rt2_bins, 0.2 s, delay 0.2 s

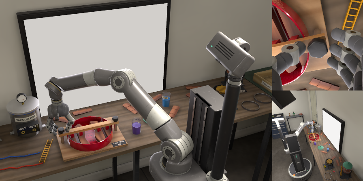R 489 -532 118, 0 0 -100, 95 -32 0, 43, tips 0 -34 176, 30 32 178, 0 33 178, -30 31 178. Base. Camera 677 948 1226, -34 -79 -51, -92 40 1

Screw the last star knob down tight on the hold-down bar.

0 128 128 128 128 128 208 184 128 130 128 128 127 128 128 125 128 128 127 128 128 128 128
